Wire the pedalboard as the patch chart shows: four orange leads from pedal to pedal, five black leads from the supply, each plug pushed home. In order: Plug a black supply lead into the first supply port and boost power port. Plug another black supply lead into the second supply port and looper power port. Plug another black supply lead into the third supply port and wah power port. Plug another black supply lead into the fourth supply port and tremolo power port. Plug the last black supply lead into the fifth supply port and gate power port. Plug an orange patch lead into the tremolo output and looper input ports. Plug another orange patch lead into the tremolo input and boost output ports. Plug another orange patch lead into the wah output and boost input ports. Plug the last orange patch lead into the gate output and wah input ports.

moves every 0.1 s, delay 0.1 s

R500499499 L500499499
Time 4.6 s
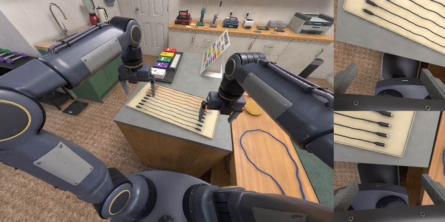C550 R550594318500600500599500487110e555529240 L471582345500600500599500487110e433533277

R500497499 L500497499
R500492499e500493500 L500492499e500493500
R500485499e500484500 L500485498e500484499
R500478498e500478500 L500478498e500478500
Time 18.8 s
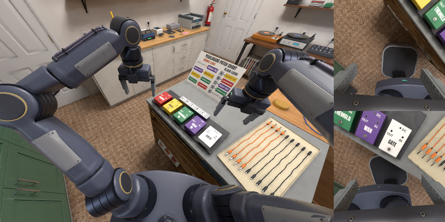C550 R568591317486599503594514469110e565530238 L471582345500600500599500487110e415547296

R533505494498510507500e521504501
R534508492497510508500e522504503
R535511492496510508500e522505505
R536515491495511508500e522505507
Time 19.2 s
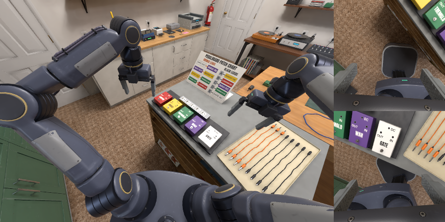C550 R582594315475597502586523454110e574531239 L471582345500600500599500487110e415547296

R534518490494511507500e521506509
R532520488493511507500
R531522487492510507500
R530524486491510506500e519506514
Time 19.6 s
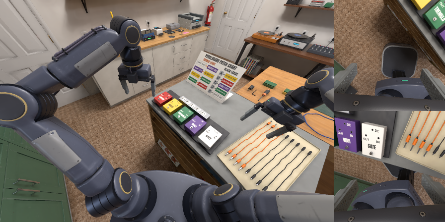C550 R596603310464593497575527439110e582534243 L471582345500600500599500487110e415546296

R527525485490510505500e516506516
R523523485490509504500e513506517
R522523483490509503500e512506517
R520521483490508503500e510506517
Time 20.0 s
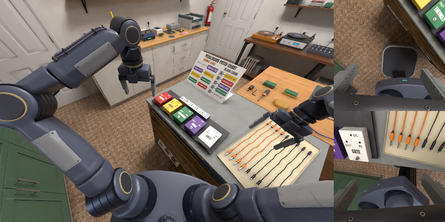C550 R607613304457590489564522426110e588537250 L471582345500600500599500487110e415546296

R518520483490507502500e509506518
R516518484490506501500e507506518
R514515484491506500500e506505516
R512512485491505500500e504504515
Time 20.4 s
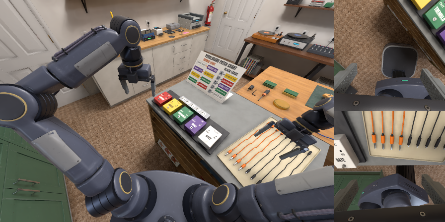C550 R614621298453586481556512418110e592539257 L471582345500600500599500487110e415546296

R510510486492505500500e503504514
R508508488493504500500e502503513
R507506489494503499500e501503511
R505504491496502499500e501502508
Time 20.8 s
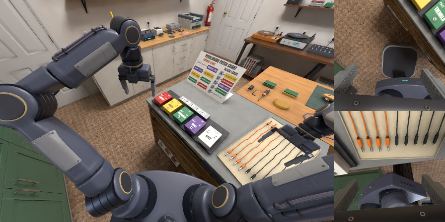C550 R618625293452584475551503414110e593540262 L471582345500600500599500487110e415546296

R504503493497502499500e500502506
R502501495498501500500
R500500498499500500500
hold
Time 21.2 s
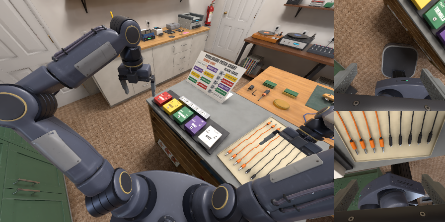C550 R619626291452583473549500413110e593541264 L471582345500600500599500487110e415546296

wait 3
R499499498
hold
hold
R499500499500500500460
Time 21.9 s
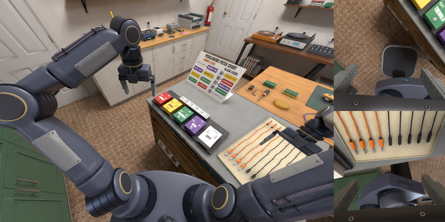C550 R619626291452583473549500413110e593541263 L471582345500600500599500487110e415546296

R499506499499500501460
R499514499499500502460
R499525498498500504500
R498533498497500505500
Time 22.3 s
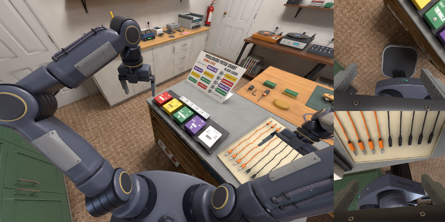C550 R619631291449581471549500413095e595543267 L471582345500600500599500487110e415546296

R498538498496500506460
R498539499497500506460
R498539499497500506460
R498535498497500505460
